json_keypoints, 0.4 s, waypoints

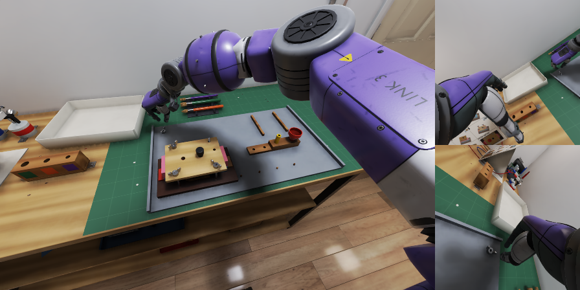R 665 70 66, 25 -5 -97, 38 93 5, 5, tips 15 33 125, 16 61 126, 7 44 74, -10 41 66. L 477 353 328, 0 0 -100, -100 0 0, 96, tips 15 12 123, 21 -106 124, 4 -106 125, -13 -107 122. Base. Head -14 48. Camera 177 -19 424, 65 -16 -74, -24 -97 0
{"right": {"points": [634.3, 75.8, 181.5, 660.3, 58.7, 65.0, 669.5, 81.5, 66.3], "thumb": [15.2, 32.5, 124.6], "index": [15.7, 60.6, 125.8], "middle": [6.5, 43.8, 73.9], "ring": [-10.0, 40.6, 65.8]}, "left": {"points": [477.4, 352.7, 447.8, 419.4, 352.6, 327.8, 535.4, 352.7, 327.7], "thumb": [15.1, 12.0, 123.1], "index": [21.1, -105.7, 124.2], "middle": [4.0, -106.2, 125.3], "ring": [-12.5, -106.9, 121.5]}, "base": [0.0, 0.0, 0.000], "head": [-0.244, 0.837]}

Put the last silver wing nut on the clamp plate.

{"right": {"points": [632.8, 76.8, 143.9, 659.3, 59.0, 27.6, 668.8, 82.0, 28.9], "thumb": [15.3, 32.7, 124.6], "index": [15.7, 60.5, 125.8], "middle": [5.7, 43.8, 74.1], "ring": [-10.0, 40.7, 65.8]}, "left": {"points": [477.2, 352.8, 447.7, 419.1, 352.7, 327.7, 535.1, 352.8, 327.7]}}
